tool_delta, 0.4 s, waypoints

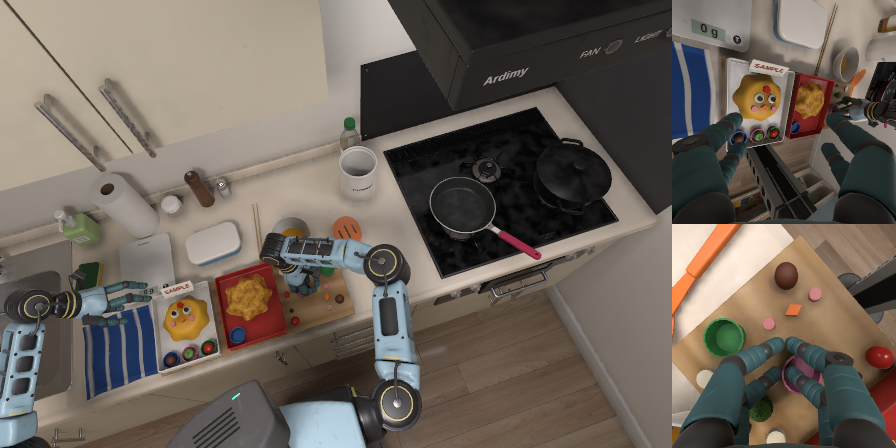R -138 1144 372, 31 94 -13, -39 0 -92, 0, tips 18 -7 131, 19 9 131, -19 9 131, -19 -10 131. L -561 951 268, 47 85 24, 75 -53 39, 86, tips 19 51 131, 19 -51 131, -19 -51 131, -19 51 131. Base. Camera 2061, -5 89 45, 100 5 0

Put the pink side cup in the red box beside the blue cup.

R506500485t500506499i500493498m500493499r500505499 L500500500500500500501t500500500i500499500m500500500r500500500 B500500500
